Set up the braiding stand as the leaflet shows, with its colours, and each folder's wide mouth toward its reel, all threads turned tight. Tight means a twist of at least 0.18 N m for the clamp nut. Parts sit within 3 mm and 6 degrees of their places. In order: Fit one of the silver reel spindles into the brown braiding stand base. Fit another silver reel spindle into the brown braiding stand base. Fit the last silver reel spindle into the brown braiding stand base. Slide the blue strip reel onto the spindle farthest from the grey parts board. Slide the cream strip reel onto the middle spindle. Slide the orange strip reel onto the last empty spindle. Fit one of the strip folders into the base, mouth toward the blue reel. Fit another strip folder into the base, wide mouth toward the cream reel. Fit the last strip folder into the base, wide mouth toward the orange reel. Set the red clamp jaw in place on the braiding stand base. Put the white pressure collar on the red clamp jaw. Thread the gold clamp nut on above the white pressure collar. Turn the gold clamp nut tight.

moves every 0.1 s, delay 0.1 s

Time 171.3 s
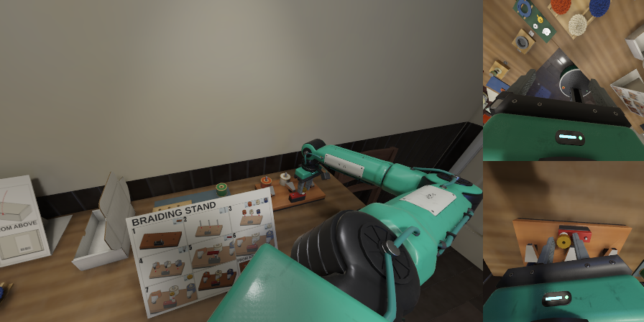C535 R570652405500600500420500440037e620584327 L336581245500600500560500580110e366539157 E447535

R500499499500448500500
R500499499500448500500e500497501
R500499498500448500500
R501499499500448501500e501495500
R501498499500448500500
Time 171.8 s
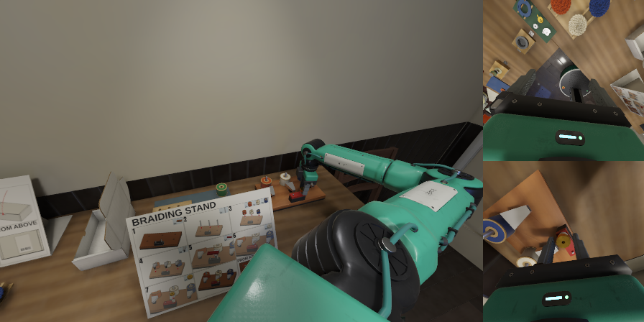C535 R570652405501600500508500400037e620580328 L336581245500600500560500580110e366539157 E447535

R501498499500447500500e500497501
R500499499500447500500
R500499499500448500500e500497501
R500499498500452500500
R500499498500470500500
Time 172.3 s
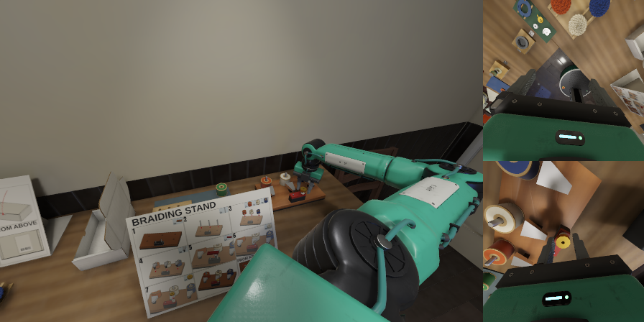C535 R570652405500600500589500454037e620578329 L336581245500600500560500580110e366539157 E447535

R500499499500490500500
hold
R500498499500500500463
hold
hold
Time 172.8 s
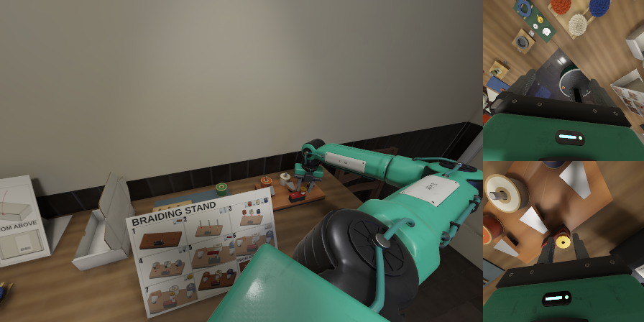C535 R570652405500600500598500479029e620576329 L336581245500600500560500580110e366539157 E447535

hold
R501499499501504500500
R501499499501522500500e500504499
R501499499500542500500
R501499499500551500500e499505500
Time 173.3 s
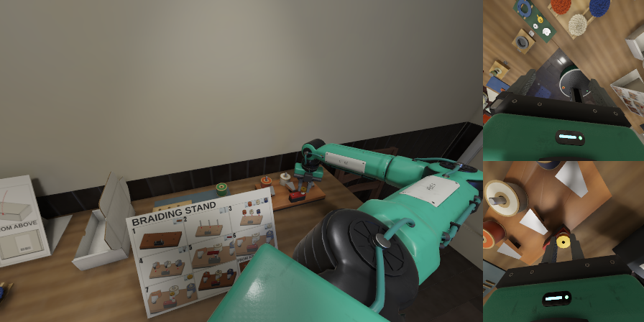C535 R570652405500600500594500465025e621577329 L336581245500600500560500580110e366539157 E447535

R501499499500552500500
R501499498500553500500e499506500
R501499498500553500500
R501499498500552500500e499506500
R501499498500552500500
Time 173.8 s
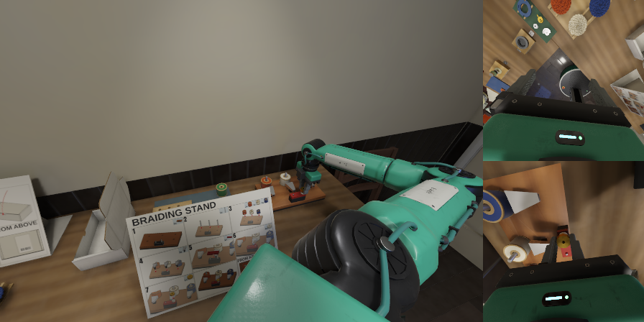C535 R570652405500600500521500402025e620579328 L336582245500600500560500580110e366539156 E447535

R501499498500552500500e499506500
R500499498500552500500
R500499498500552500500e499507499
R500499498500553500500
R500499498500552500500e499507499
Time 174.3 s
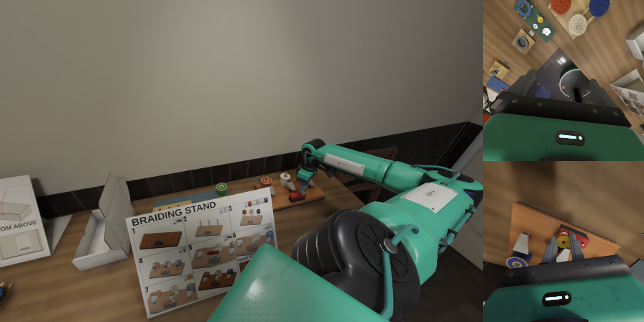C535 R570652405500600500429500429025e620583328 L336581245500600500560500580110e366539156 E447535

R500499498500552500500
R500499498500552500500e498508500
R500499498500552500500e498510499
R500499498500552500500
R500499498500552500500e498508499
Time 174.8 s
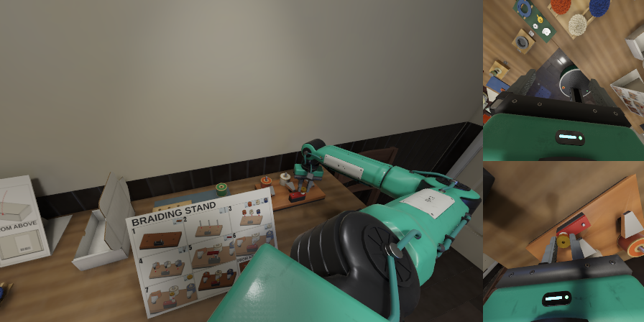C535 R570652405500600500402500522025e620587327 L336581245500600500560500580110e366539156 E447535

R500499498500553500500
R500499498500553500500e498509499
R500499498500552500500e498511498
R500499499500552500500e497512498
R500499499500552500500
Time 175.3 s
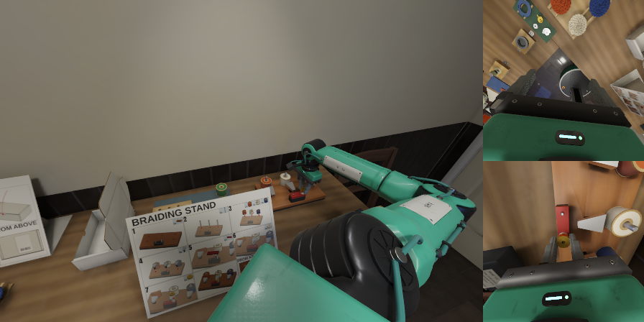C535 R570652405500600500467500594025e619592326 L336582245500600500560500580110e366539156 E447535

R500499499500552500500e497511499
R500499499500552500500e496514498
R500499499500549500500
R500499499500530500500e497507500
R500499499500510500500
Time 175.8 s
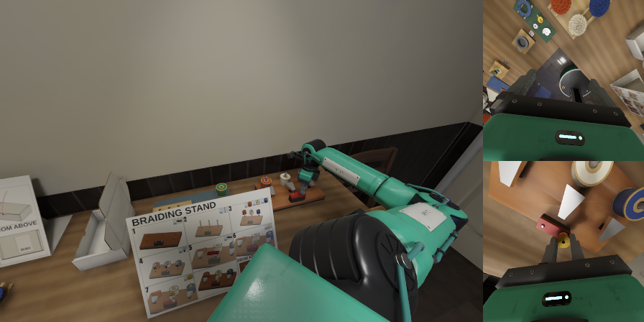C535 R570653405500600500560500580025e617598324 L336582245500600500560500580110e366539157 E447535

hold
hold
R500499499500500500511
hold
hold
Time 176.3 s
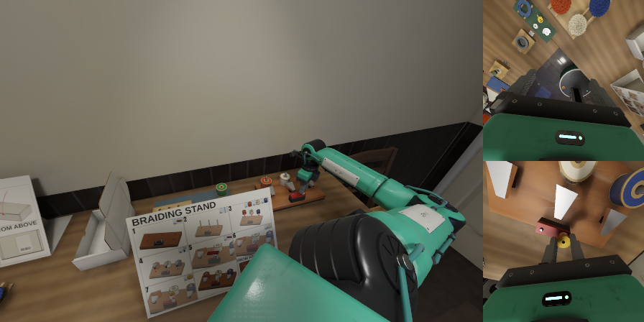C535 R570653405500600500567500574035e617599324 L336582245500600500560500580110e366539157 E447535

hold
R500498498501488500500
R500498498501467500500e503491502
R501499499500454500500e503489503
R501499499500450500500e502489504
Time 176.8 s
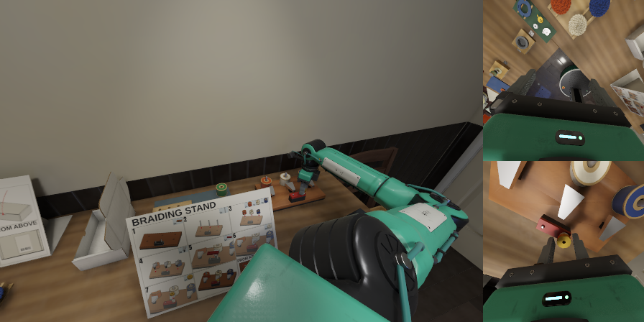C535 R570652405500600501547499588036e618597324 L336581245500600500560500580110e366539157 E447535

R500499499500449500500e502489503
R500499499500449500500
R501498499500449500500e502489503
R500499498500449500500e501493502
R500499498501449500500
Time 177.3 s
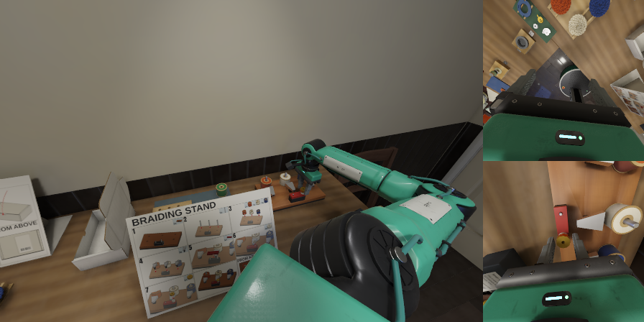C535 R570652405500600500453500589036e619591326 L336582245500600500560500580110e366539157 E447535

R500498499501449500500e501491503
R500498499500449500500e500494503
R501499499500450500500
R501499499500450500500e500492504
R501499498500449500500e500494503
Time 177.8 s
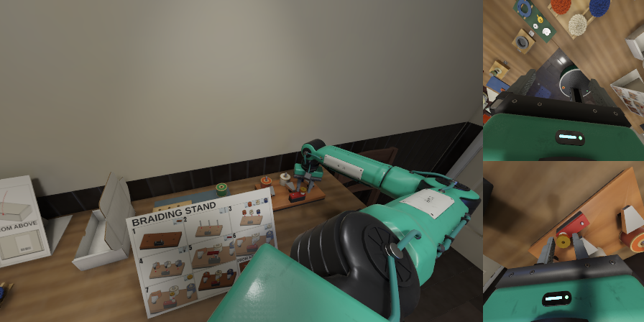C535 R570653405500600500401500511036e620586327 L336582245500600500560500580110e366539157 E447535

R500499498500449500500e500495502
R500498499500449500500
R500498499500449500500e500493503
R500499499501449500500
R500499499500449501500e500495502
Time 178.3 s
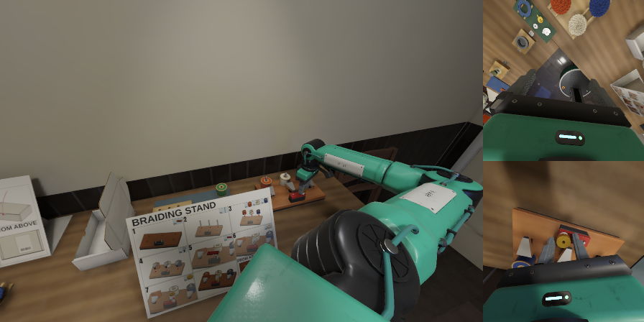C535 R570652405501600500436500424036e620582328 L336582245500600500560500580110e366539157 E447535

R501499498500449500500e500497501
R501499499500449500500
R500499499500449500500e499495503
R500498499500449500500
R500498498500449500500e500497501
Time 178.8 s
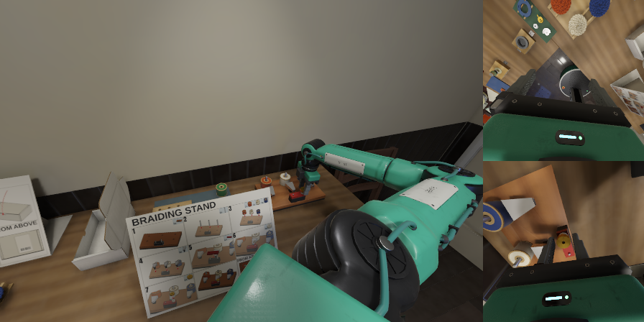C535 R570653405500600500528500404036e620579329 L336581245500600500560500580110e366539157 E447535

R500499498500449500500
R501499499500449500500e500497501
R501499499500449500500
R500499499500449500500e499495503
R500499499500461500500
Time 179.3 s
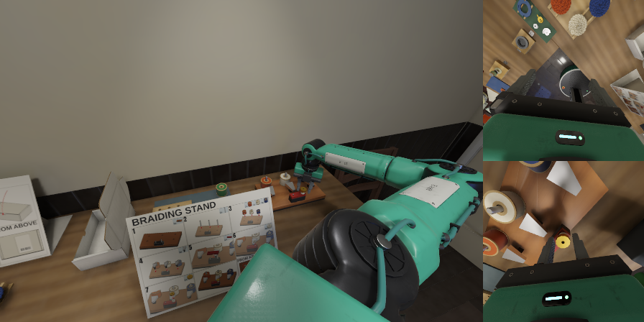C535 R570652405500600500595500470036e620577329 L336581245500600500560500580110e366539157 E447535

R500498499500482500500
hold
hold
R500499499501500500464
hold
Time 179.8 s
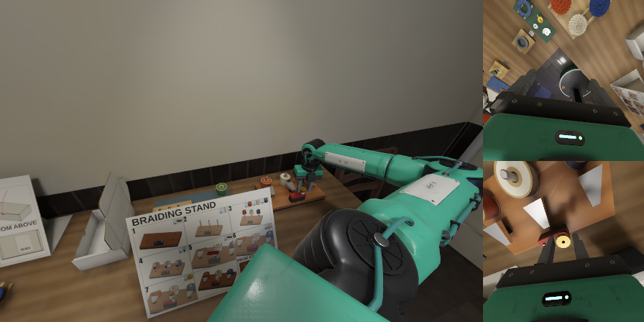C535 R570652405500600500600500506036e620575330 L336581245500600500560500580110e366539157 E447535

R501499498
hold
R501499498500512500500e499503501
R501499498500533500500
R500499498500547500500e498505502
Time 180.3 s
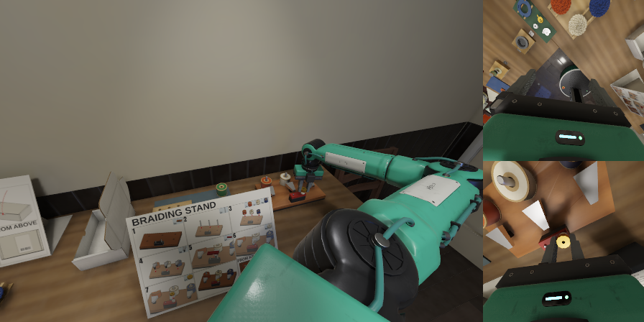C535 R570652405500600501600500491025e621576329 L336581245500600500560500580110e366539157 E447535

R500499498500551500500
R500499498500551500500e499506500
R500499498500551501500
R500499498500551501500e499506500
R500499498500551500500
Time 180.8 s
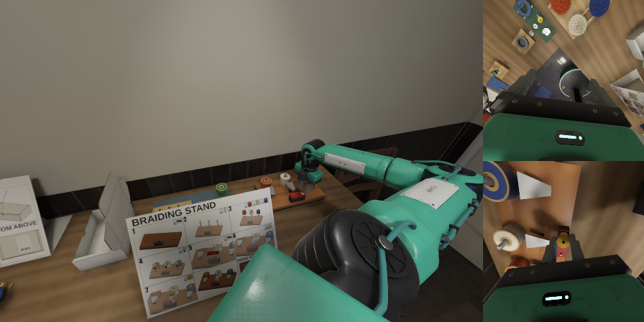C535 R570653405501600500549500413025e620578329 L336582245500600500560500580110e366539157 E447535

R500499498500551501500e499505500
R500499498500551501500e499508499
R500499498500551500500
R500499498500551500500e499505500
R500499498500551500500
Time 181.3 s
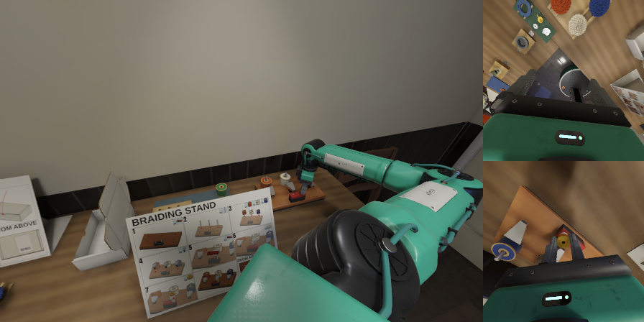C535 R570653405500600500455500411025e620581328 L336582245500600500560500580110e366539157 E447535

R500499498500551500500e499507499
R500499498500551500500
R500499499500551500500e499508499
R500499499500551500500
R500499499500551500500e498508500
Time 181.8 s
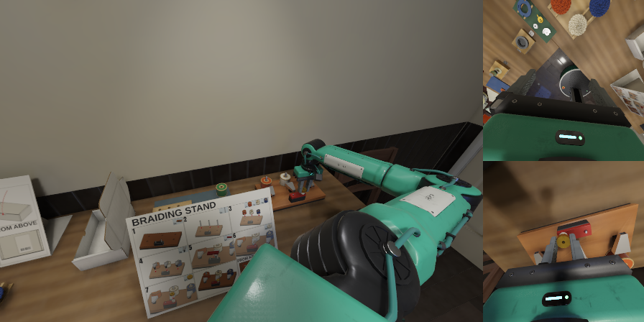C535 R570652405500600500401500488025e620585327 L336581245500600500560500580110e366539157 E447535

R500499499500551500500
R500499499500551500500e499508498
R500499499500551500500e498510498
R500499499500551500500e498510498
R500499499500551500500
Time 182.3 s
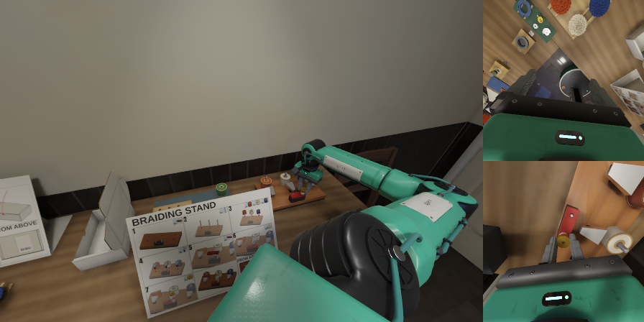C535 R570653405500600500435500576025e619589326 L336582245500600500560500580110e366539157 E447535

R500499499500551500500e498509499
R500499499500551500500e497512498
R500499499500551500500
R500499499500551500500e497510499
R500499499500551500500e496514498
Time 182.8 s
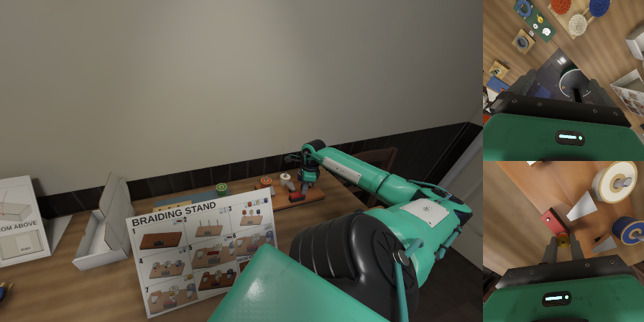C535 R570653405500600500527500596025e618594325 L336582245500600500560500580110e366539157 E447535

R500499499500540500500
R500499499500519500500
hold
hold
R500499499500500500511
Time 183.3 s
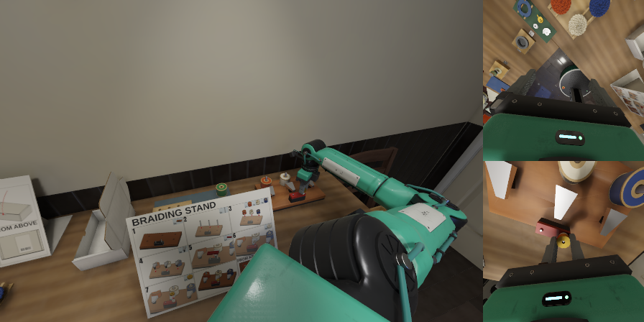C535 R570653405500600500567500574025e617598325 L336582245500600500560500580110e366539157 E447535

hold
hold
hold
R501499498500496500500
R501499498501478500500e501497501
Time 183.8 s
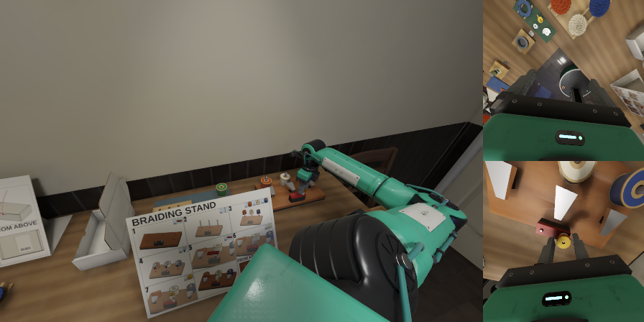C535 R570653405500600500567500574036e617598325 L336582245500600500560500580110e366539157 E447535

R500498499501459500500e502493502
R500498499500451500500
R501499499500449500500e502488504
R500499498500449500500e501491503
R500499498500449500500e501491503
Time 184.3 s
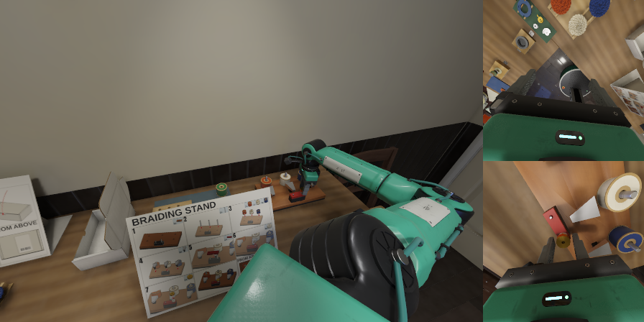C535 R570653405499600500492500600036e619593325 L336581245500600500560500580110e366539157 E447535

R500499499500449500500
R501499499501449500500e502489503
R501498499501449500500e501493502
R500498498500449500500e500494503
R500499498500449500500
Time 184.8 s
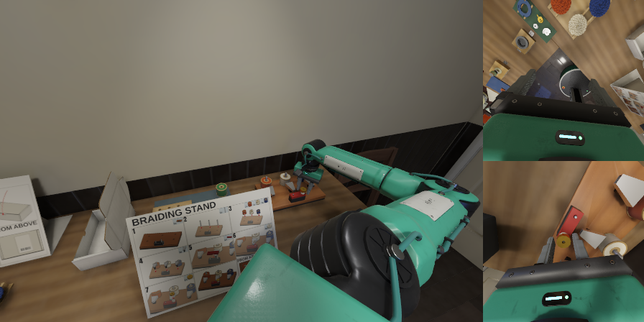C535 R570653405500600500413500549036e620588326 L336582245500600500560500580110e366539157 E447535

R501499499500449500500e500492504
R500499499500449500500e500495502
R500499499501449500500
R500498498501449500500e500493503
R500498498500449500500e500496502
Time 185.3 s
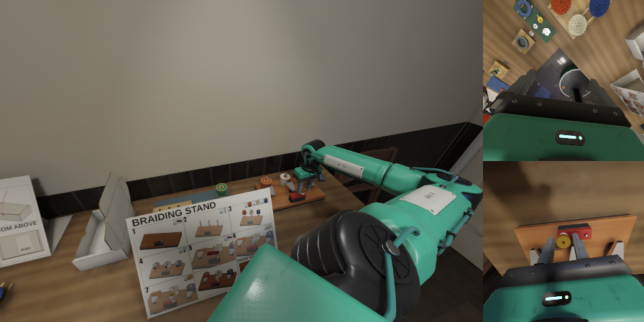C535 R570653405500600500411500454036e620584328 L336582245500600500560500580110e366539157 E447535

R501499499500449500500
R501499499500449500500e500494502
R500499499500449500500
R500499499500449500500e500495502
R501499499500449500500
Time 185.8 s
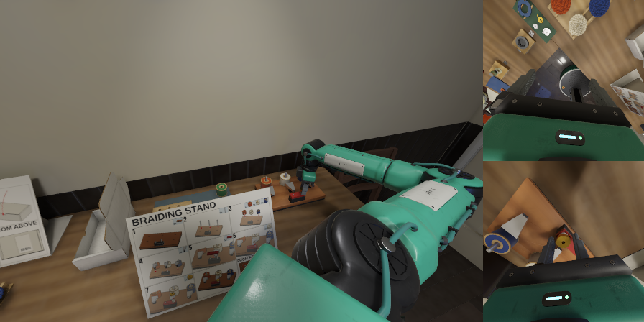C535 R570653405500600500489500401036e620580328 L336582245500600500560500580110e366539157 E447535

R501498499500449500500e500497501
R500498499500449500500
R500499498500453500500e499495503
R500499498500471500500
R500499499500490500500
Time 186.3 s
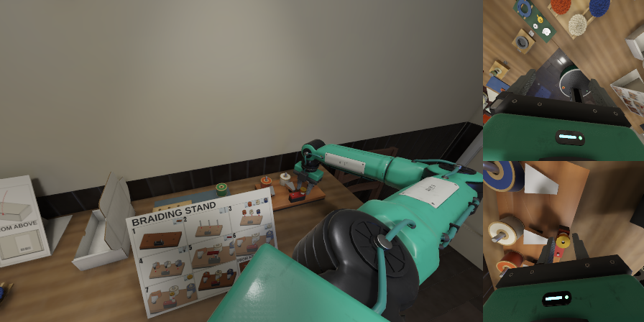C535 R570653405500600500572500430036e620578329 L336582245500600500560500580110e366539157 E447535

hold
R500499499500500500464
hold
hold
hold
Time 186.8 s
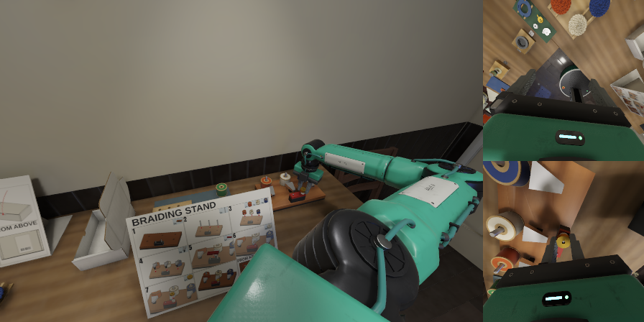C535 R570653405500600500575500433025e620577329 L336582245500600500560500580110e366539157 E447535

R500498498500504500500
R500498498500522500500e500504499
R500498498500540500500
R500498498500547500500e499506500
R500498498500548500500
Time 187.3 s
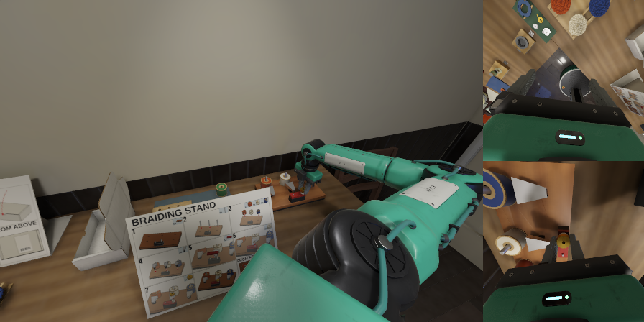C535 R570653405500600500541500409025e620578329 L336581245500600500560500580110e365539156 E447535

R500498498500549500500e499505500
R500498498500549500500
R500498498500549500500e499505500
R500498498500550500500
R500498498500550500500e499507499
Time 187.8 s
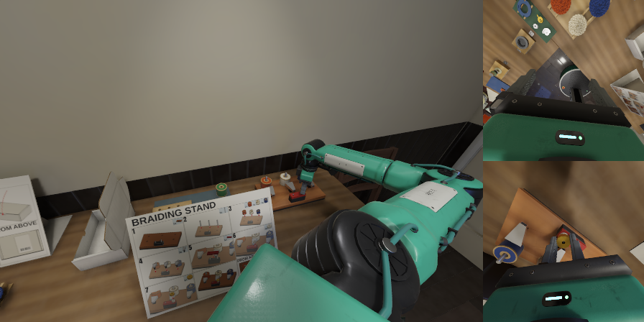C535 R570653405500600500450500413025e620581328 L336581245500600500560500580110e366539156 E447535

R500498498500549500500
R500498498500549500500e499507499
R500498499500549500500
R500498499500549500500e499507499
R500498499500549500500
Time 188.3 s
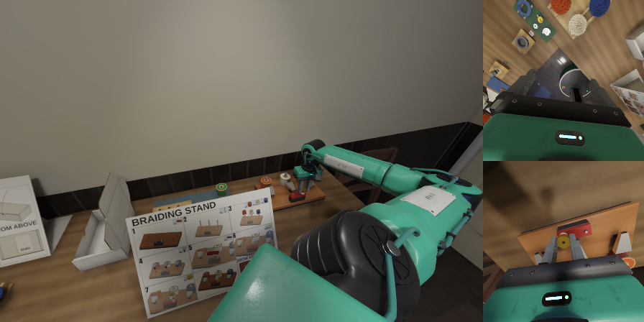C535 R570653405500600500401500490025e620584327 L336582245500600500560500580110e366539156 E447535

R500498499500549500500e498508500
R500498499500549500500
R500498499500549500500e498509499
R500498499500549500500
R500498499500549500500e498509499
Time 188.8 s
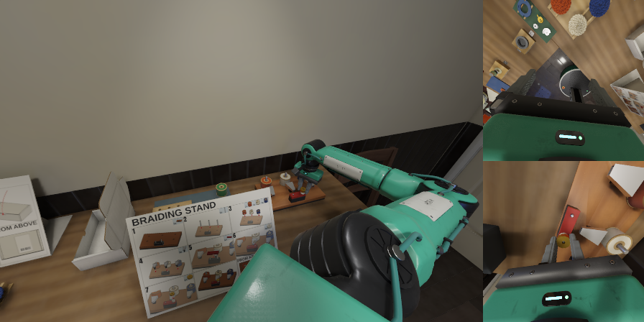C535 R570653405500600500433500574025e619589326 L336581245500600500560500580110e366539157 E447535

R500498499500549500500
R500498499500550500500e497511499
R500498499500546500500
R500498499500529500500
hold
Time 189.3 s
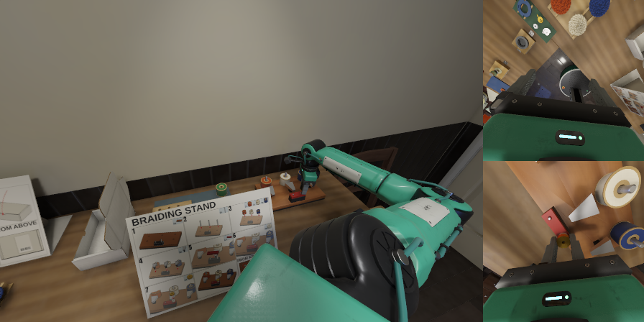C535 R570653405500600500513500599025e618593325 L336581245500600500560500580110e365539157 E447535

hold
hold
R500498499501502500511
hold
R501499498500501500500
R501499498
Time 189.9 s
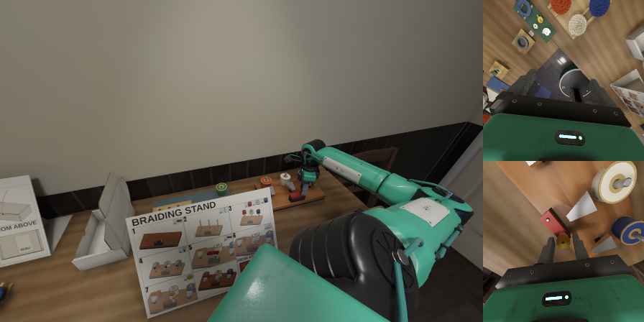C535 R570653405500600501518499598036e618593325 L336581245500600500560500580110e366539157 E447535

R500495498
R500489499e499501501
R500482499e499501501
R500474499e500497502
R500467499e500495503
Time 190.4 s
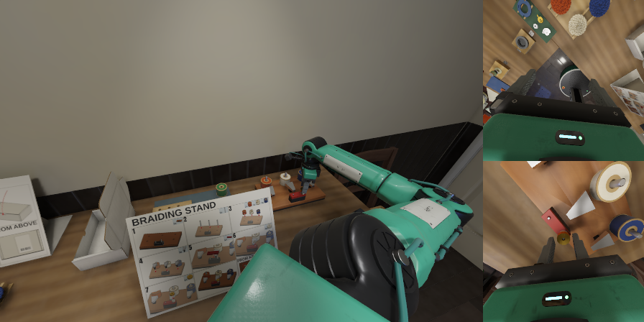C535 R570649405500600500518500598036e618594325 L336581245500600500560500580110e366539157 E447535

R500460499e500494504
R501455498e501485507
R501454498e504472507
R500465498e504472506
R500483499
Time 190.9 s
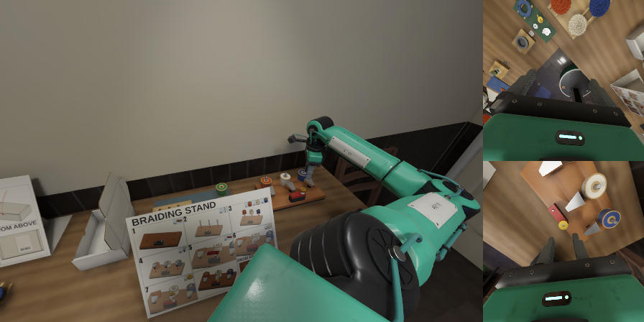C535 R570627405500600500518500598036e620587327 L336582245500600500560500580110e366539157 E447535

R500496499
hold
hold
hold
hold
